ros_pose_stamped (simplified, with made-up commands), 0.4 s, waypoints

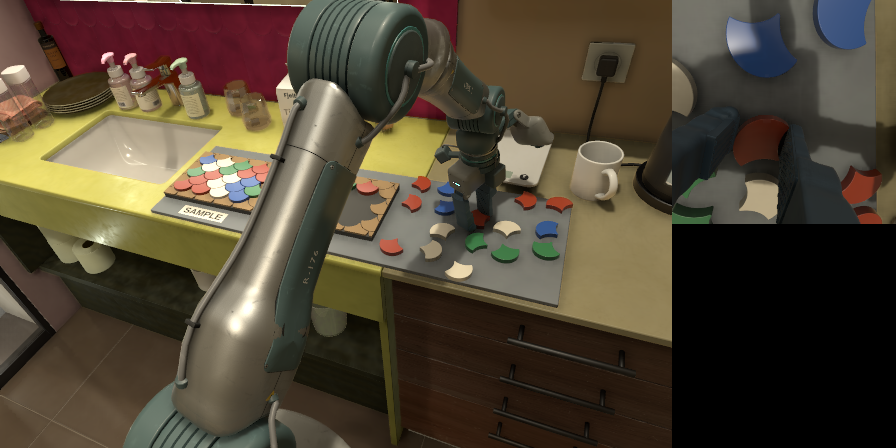R 678 -144 847, 16 -9 -98, 86 -47 19, 37. Base. Camera -76 -242 1500, 65 37 -67, 40 -91 -12
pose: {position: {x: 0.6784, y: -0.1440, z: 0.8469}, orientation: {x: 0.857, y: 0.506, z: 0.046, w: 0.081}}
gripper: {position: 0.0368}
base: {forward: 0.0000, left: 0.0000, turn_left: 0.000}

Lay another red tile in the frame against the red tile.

pose: {position: {x: 0.6784, y: -0.1428, z: 0.8640}, orientation: {x: 0.857, y: 0.506, z: 0.047, w: 0.082}}
gripper: {position: 0.0310}
base: {forward: 0.0001, left: 0.0000, turn_left: 0.000}
